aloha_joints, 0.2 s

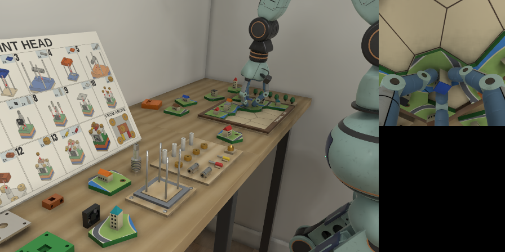R joints 12 22 131 -4 14 -23, 352 -96 33, 8 -7 -99, 96 26 6, 18, tips 0 -15 146, 16 9 146, -15 9 146. Torso joints 269. Base. Camera -28 1026 380, 45 -82 -36, -86 -50 7
[0.217, 0.389, 2.286, -0.072, 0.238, -0.402, 0.13, 0.000, -0.015, 0.146, 0.016, 0.009, 0.146, -0.015, 0.009, 0.146, 0.269, 0.000, 0.000, 0.000]

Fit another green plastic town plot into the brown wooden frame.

[0.217, 0.390, 2.285, -0.074, 0.237, -0.401, 0.19, 0.000, -0.022, 0.146, 0.021, 0.012, 0.146, -0.020, 0.012, 0.146, 0.269, 0.000, 0.000, 0.000]
